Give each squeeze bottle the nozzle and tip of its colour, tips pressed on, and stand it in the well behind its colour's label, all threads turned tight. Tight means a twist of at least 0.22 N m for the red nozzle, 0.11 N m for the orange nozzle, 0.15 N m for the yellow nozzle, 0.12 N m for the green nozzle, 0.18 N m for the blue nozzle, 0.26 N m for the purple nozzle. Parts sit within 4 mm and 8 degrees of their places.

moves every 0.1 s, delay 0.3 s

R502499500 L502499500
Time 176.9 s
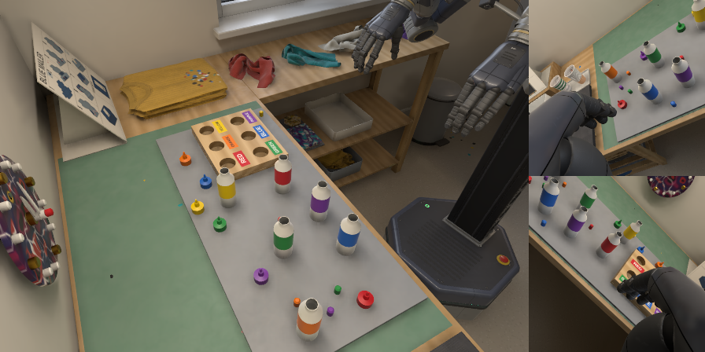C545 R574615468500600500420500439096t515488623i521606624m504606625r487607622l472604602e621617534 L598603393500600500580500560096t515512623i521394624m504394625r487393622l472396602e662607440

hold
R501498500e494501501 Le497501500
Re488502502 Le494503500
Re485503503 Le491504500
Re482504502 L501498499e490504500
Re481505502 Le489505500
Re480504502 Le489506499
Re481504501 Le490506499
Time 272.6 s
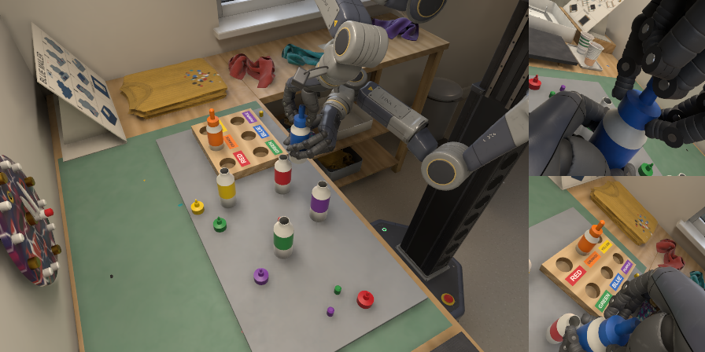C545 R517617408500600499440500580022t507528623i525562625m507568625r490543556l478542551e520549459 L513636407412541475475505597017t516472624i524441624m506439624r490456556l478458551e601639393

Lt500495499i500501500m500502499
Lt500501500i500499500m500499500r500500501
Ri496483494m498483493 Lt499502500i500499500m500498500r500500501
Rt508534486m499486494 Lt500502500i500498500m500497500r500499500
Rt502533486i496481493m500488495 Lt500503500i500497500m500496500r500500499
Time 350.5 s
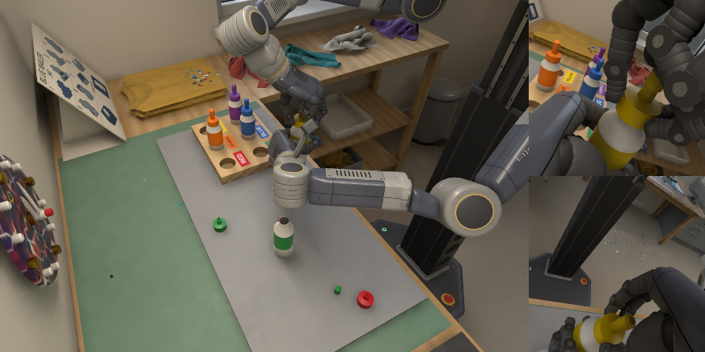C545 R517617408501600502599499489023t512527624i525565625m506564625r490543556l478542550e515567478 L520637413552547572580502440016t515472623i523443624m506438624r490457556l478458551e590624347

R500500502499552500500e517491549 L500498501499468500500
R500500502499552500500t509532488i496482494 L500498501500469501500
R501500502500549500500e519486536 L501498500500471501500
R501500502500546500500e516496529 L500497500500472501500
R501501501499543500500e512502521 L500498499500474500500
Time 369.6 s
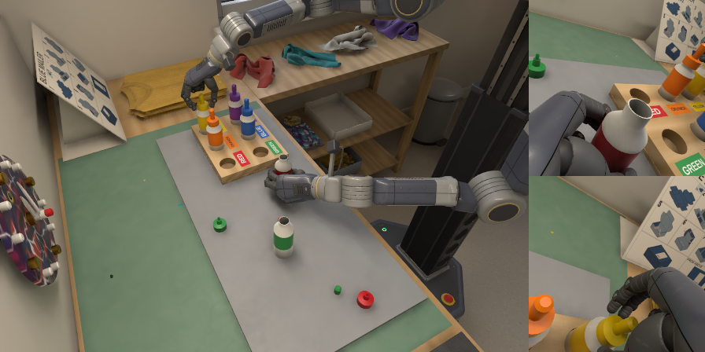C545 R451647469498600501401499487037t515521624i524572625m506573625r490541563l478539557e538594523 L507668417474550583595500530028t515477624i524435625m507433625r490459566l478461560e624648377

R518460475500496500500r500499501l501500501e493477499 Lt500496500i500501500m500501500
R526477462500493500500r500499501 Lt501489498i499502498m500505498r500500498l501500498
R532496453500491500500 Lt501483496i499505497m500507497r500500497
R533508449500491499500e489505487 L501499500i499506498l501500497
R533514450500491499500e487506483 Li499506499m499508498r500500497
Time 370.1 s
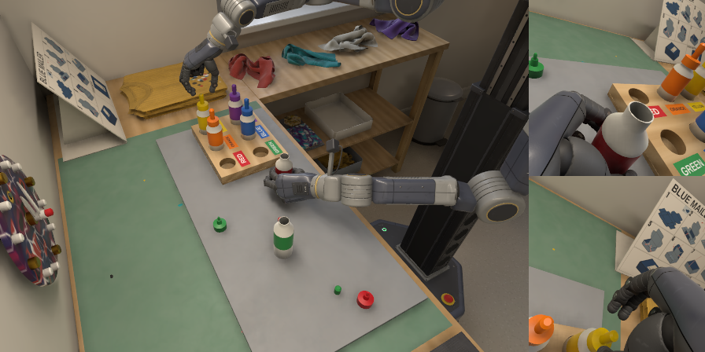C545 R454631463498600501401498484037t515521624i523573625m506573625r490541565l478539559e536585524 L507668417474550583595500530027t515479624i524441626m506432626r490459566l478461560e624649377

R533517451500491500500e486508480 L501498500r500500497l501500498
R534519451500492500500e486511479 L502494498i499507498l500500498
R534520451500492500500e485513474 L505483490499501501500t500487497r500500497l500500498
R533520451500491500500e485513471 L509475480m500505498l500500498
R532521451500491499500e486514469 L514474466500501500500t500486497r499500497l500499498
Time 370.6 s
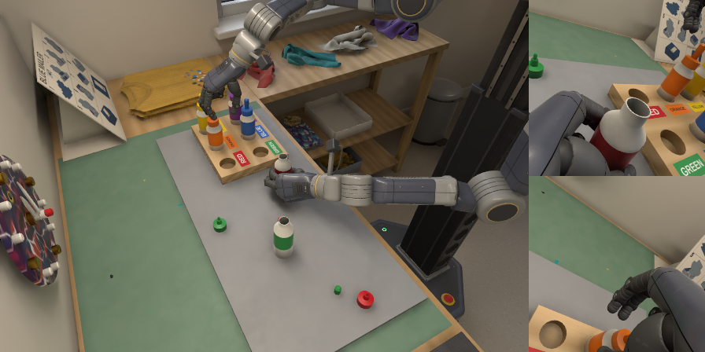C545 R472635436498600501405499468037t515521624i523573625m506573625r490540566l479539560e530587517 L507668417474550583595500530020t516474623i523441625m506435625r490459562l479461556e624648377

R532521452499491499500e488516466 L519476455501502500500l500499498
R532521452499492500500e489514464 L521477450500503500500r500499498l500499498
R532522452500492500500e490513461 L521478449500503500500
R532523453500491500500e493514459 L521479448
R530523456500492500500e496514461 L521480448500503500500r500499499l500499499
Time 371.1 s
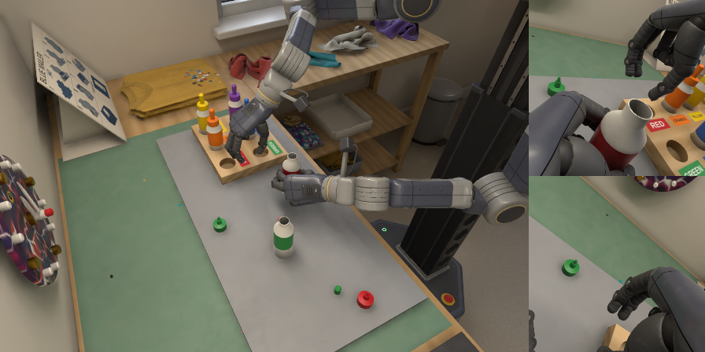C545 R490647409499600501412500453037t515521624i523573625m506573625r490540566l479539560e523594501 L513656403475550583596501528019t515473624i523442624m506436625r490459558l479460553e627649376

R522524469500495500500e500514471 L521480449500503500500
R513523483499497500500e503513484 L521480448500503500500
R506514494 L520480449500503500500
L520481449500503500500
R500499501500500500500 L521481448
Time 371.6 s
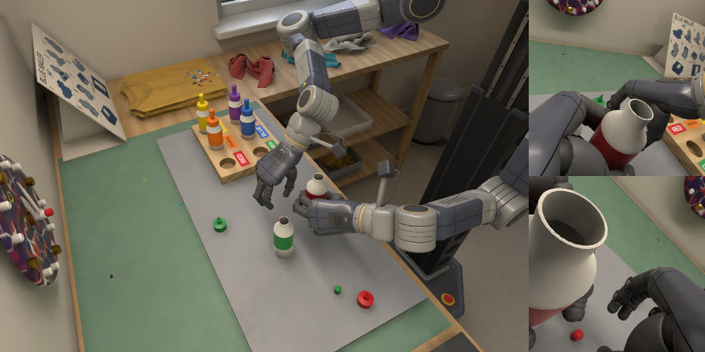C545 R505660386499600501420500441037t515521624i523573625m506573625r490540566l479539560e520602480 L524645375479550584597500524019t515473623i523442625m506436625r490457557l478459551e624648373

L521481448500502500500
R501499500 L521482449500503500500
L521482449500503500500
L520482449500502500500
L520481449500502500500e500478454
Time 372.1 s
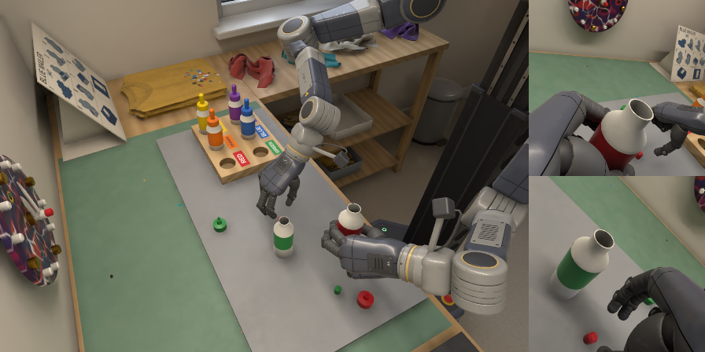C545 R506664384500600500420500440037t515521624i523573625m506573625r490540566l479539560e520604479 L535635346482550585598500520019t515473623i523442625m506436625r490457556l478458551e614644361

L521481449500502500500e514476448
L521482449499502500500e520472448
L521482450499502500500e522466450
L521483451500502500500e519461455
L517486459e510464466
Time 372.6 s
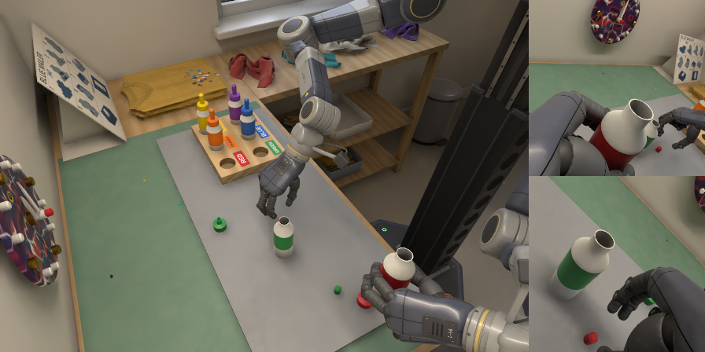C545 R506664384500600500420500440037t515521624i523573625m506573625r490540566l479539560e520604479 L547625317486550586599500516019t515473623i523442625m506436625r490457556l478458551e612633338

L512490471
L506494486
hold
hold
Lt502487497m500505498
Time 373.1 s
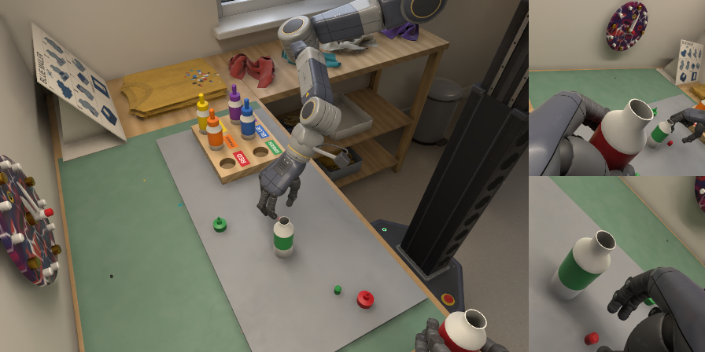C545 R506664384499600500420500440037t515521624i523573625m506573625r490540566l479539560e520604479 L556617292489550586599501513019t515473623i523442625m506436625r490457556l478458551e620615317

L501499502500501500500
hold
R500500502
R500500503 L500499502
hold
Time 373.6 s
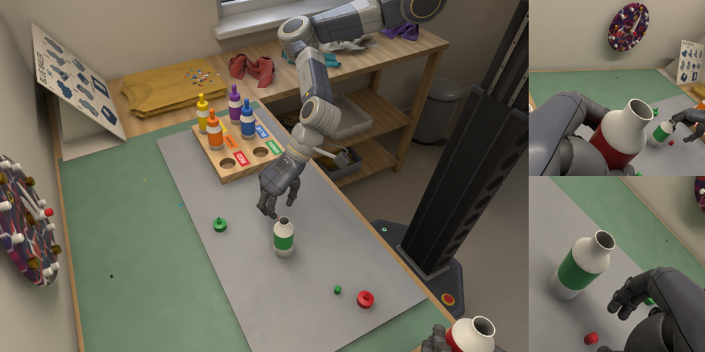C545 R506664384500600500420500440037t515521624i523573625m506573625r490540566l479539560e520604479 L557617291489550586599500512019t515473623i523442625m506436625r490457556l478458551e620613316

hold
hold
R501508501t500504500i500496500m500495500
R502517501
R502519502t500504500i500496500m500495499
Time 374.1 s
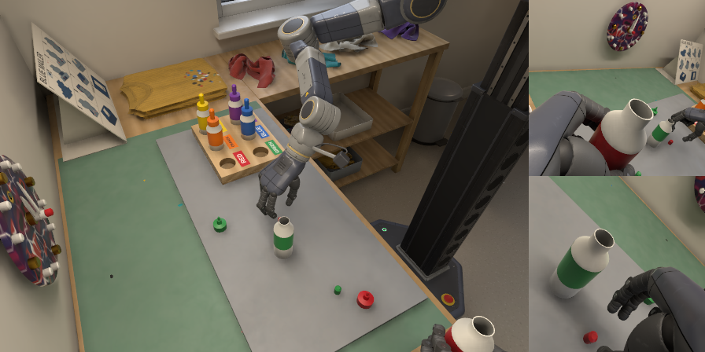C545 R506664384500600500420500440037t515521624i523573625m506573625r490540566l479539560e520604479 L557617291489550586599500512019t515473623i523442625m506436625r490457556l478458551e620613316

R501518502t500503500i500496500m500496499
R500515501499499500500t500503500m500497500
R501511501t500501500i501500500m500499500e501502499
R500506502500500500500t500506499i500498500m500497500r500500498l500500498
Rt500501500i500501500m500499500r500501500l500499500
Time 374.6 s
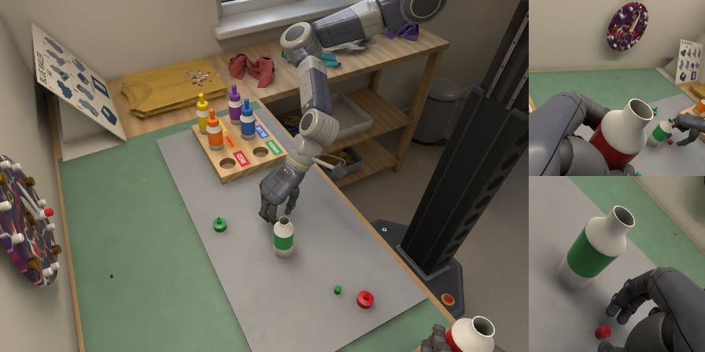C545 R507673384500600500421500439025t515526624i523566625m506566625r490540566l479539560e523609479 L557617291489550586599500512019t515473623i523442625m506436625r490457556l478458551e620613316

R501499501t500504499i499498499m500498499r500500499l500500499
Rt500499500i500499500m500501500r500500501l500500501
Rt500504500i500498500m500498500r500500499l500501500 Lt503487497r499499499
Rt501507498i500496499m500497499r500500497l501501498
Rt500502501i500497501m500496501r500500501l500500501
Rt499501501i500498501m500497501
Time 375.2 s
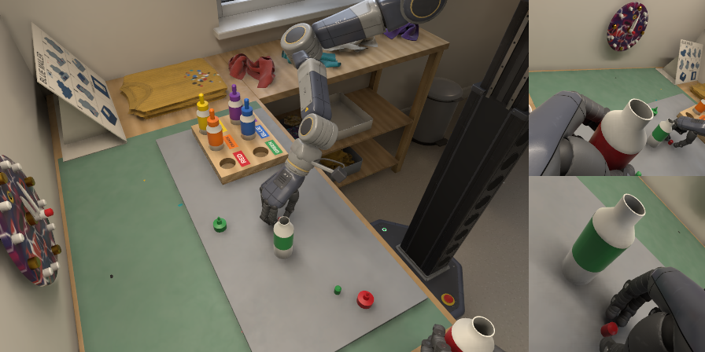C545 R507675384500600500421500439020t515530623i523565625m506564625r490540565l479539559e523609479 L557617291489550586599500512019t515473623i523442625m506436625r490457556l478458551e620613316

Ri500498501m500497501
Rt500503501i500495500m500495500
Rt500504500i500494500m500495500
Rt500505500i500494500m500495500
Rt500503499i500498499m500499499
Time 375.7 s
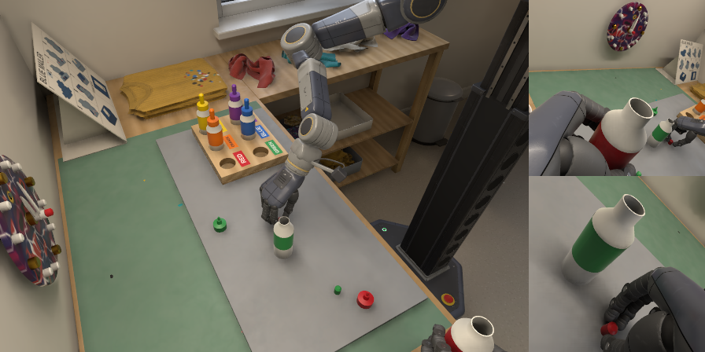C545 R507675384500600500421500439011t515534624i523561626m506559625r490540566l478539560e523609479 L557617291489550586599500512018t516473624i523442625m506437624r490457556l478458551e620613316

Rt501508497i499497498m500498498r500500498l501500498
Rt502513496i499496498m500496497r500500497
Rt502513496i499494498m500495498r500500497l501500497
R501490501m500495498r500500497
R501473500t501510497r500500497l501500497
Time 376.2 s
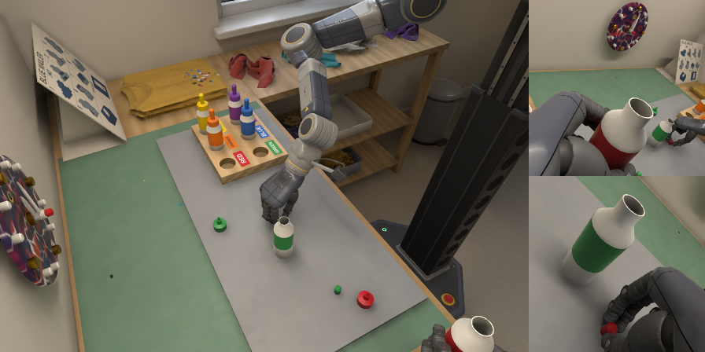C545 R507675384500600500421500439006t515536624i524558626m506556625r490540565l479539559e523609479 L557617291489550586599500512018t516473624i523442625m506437624r490457556l478458551e620613316

R504457497r500500497e491481497 Lt500487497
R509447491r500500497l500500498e488475490
R517448481r500500497l500500498e489476477
R526458471e493482463
R533474462r500501498l500501498e499489452
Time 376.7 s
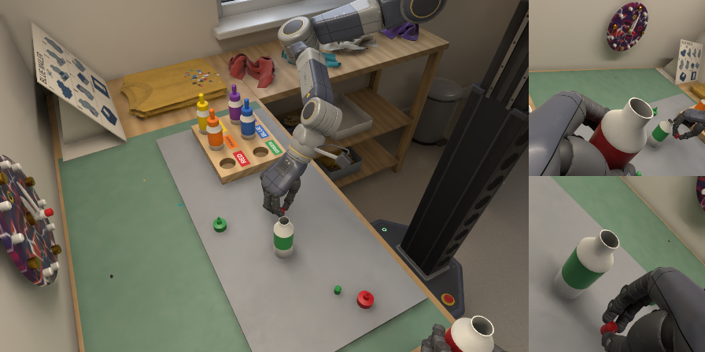C545 R508661383500600500421500439005t515537624i524558626m507556625r490540561l479539555e521604479 L557617291489550586599500512018t516473624i523442625m506437624r490457556l478458551e620613316

R537490456e505495446
R538503454e512500443
R539511455r499501499l500501499e518504445
R539516456e523506448
R538518457e527506451
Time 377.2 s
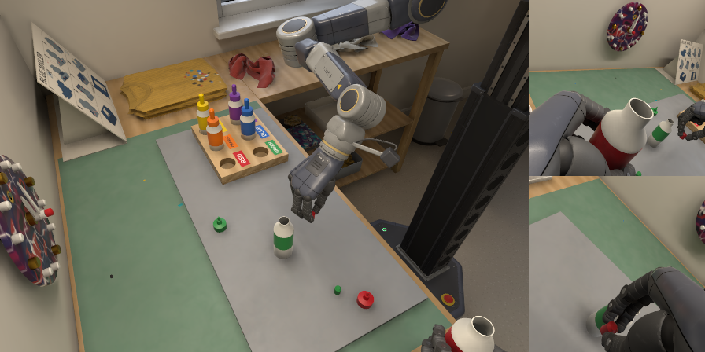C545 R524646363500600500421500439005t515537624i524558626m507556625r491541558l479540552e518596458 L557617291489550586599500512018t515473624i523442624m506437624r490456556l478458551e620613316

R535517459t502511496r500501499l500501499e530505455
R532517464e530504462
R524517474499500500500
R512517487
R504512497
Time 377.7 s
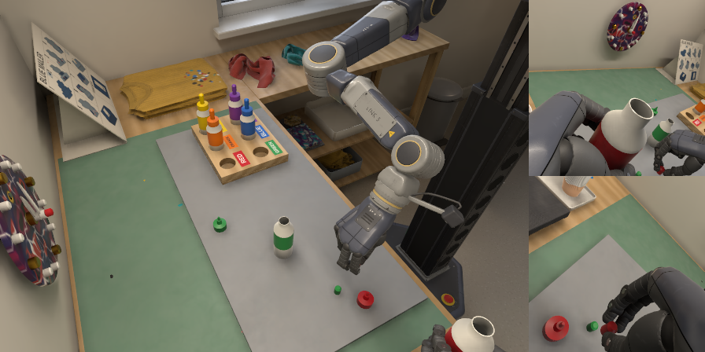C545 R544655338500600501421500439005t515537624i524558626m507556625r490542556l478541551e532598429 L557617291489550586599500512018t515473624i523442624m506437624r490456556l478458551e620613316

R501505501
hold
hold
hold
R501501503496500502500
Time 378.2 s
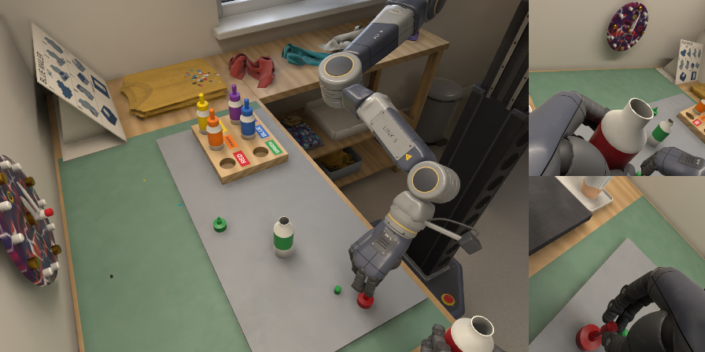C545 R549662333500600500420500439005t515537624i524558626m507556625r490542556l478542551e539601422 L557617291489550586599500512018t515473624i523442624m506437624r490456556l478458551e619613316

R502503504494500504500t502510497i498493497r500501500
R502504504496500503500
R501505502
R500505501
R501504501
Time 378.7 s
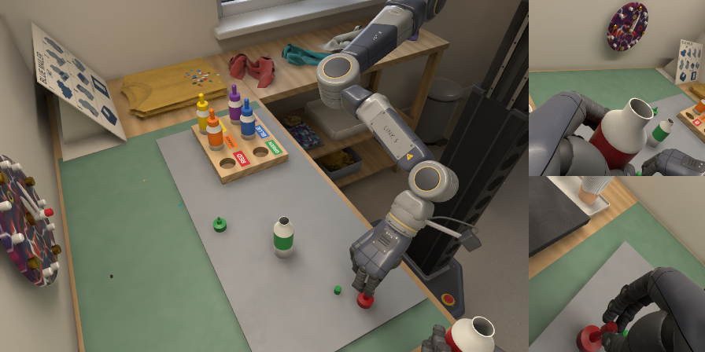C545 R550663333496600495421494439005t515537624i524558625m507556625r490543556l478542551e539602423 L557617291489550586599500512018t515473624i523442624m506437624r490456556l478458551e620613316

R501504501
R500504502
R500504502
R501505501
hold
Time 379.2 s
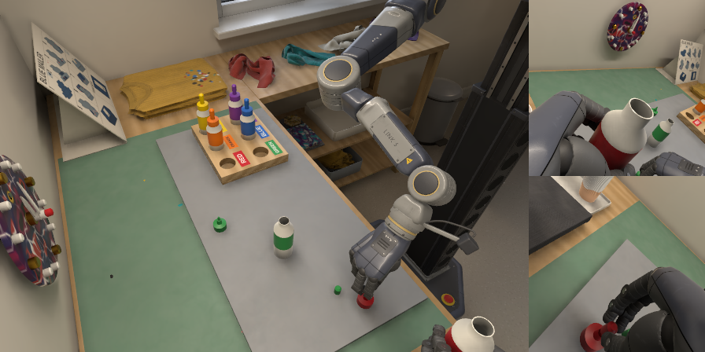C545 R550666333496600494421493440005t516536624i524558625m506556625r490543556l478542551e539604423 L557617291489550586599500512018t515473624i523442624m506437624r490456556l478458551e620613316

hold
R501502502
hold
Rt501514495i498492497m499496498
R501503502t502521492i498488496m499492496
R501505502t502522491
